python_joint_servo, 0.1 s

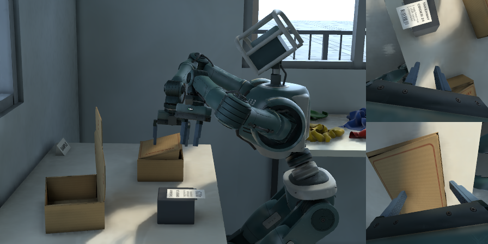R joints 118 25 -108 107 -71 76 -16, 410 -60 108, 5 1 -100, -100 -4 -5, 109. L joints 119 54 -91 127 -73 108 -46, 343 233 190, 13 23 -96, 88 -48 0, 36. Torso joints 250. Base. Camera 370 2028 668, 0 -97 -22, -100 0 1
right.servo_j([2.052, 0.437, -1.893, 1.875, -1.232, 1.331, -0.279])
right.gripper.move(0.109)
left.servo_j([2.078, 0.937, -1.582, 2.222, -1.280, 1.893, -0.798])
left.gripper.move(0.036)
torso.move(0.250)
base.move(0.000, 0.000, 0.000)

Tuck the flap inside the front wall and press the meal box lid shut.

right.servo_j([2.029, 0.437, -1.896, 1.886, -1.213, 1.333, -0.274])
right.gripper.move(0.110)
left.servo_j([2.078, 0.936, -1.582, 2.221, -1.280, 1.893, -0.798])
